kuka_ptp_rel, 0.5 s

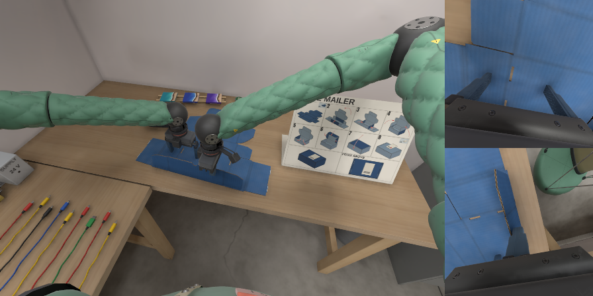R joints 96 21 -116 122 -98 66 27, 538 53 75, -1 0 -100, -96 27 1, 0. L joints 83 47 -106 112 76 -72 53, 677 189 15, 0 0 -100, -27 -96 0, 110. Torso joints 759. Base. Head 2 48. Camera 137 5 656, 66 2 -75, 3 -100 0

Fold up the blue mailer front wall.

R: PTP_REL {A1 -0.14, A2 -0.34, A3 -2.05, A4 -0.75, A5 -2.35, A6 -0.44, A7 -10.84}
L: PTP_REL {A1 0.39, A2 0.23, A3 0.16, A4 0.44, A5 0.28, A6 -0.33, A7 0.06}
SET_torso({t1 -5.7})
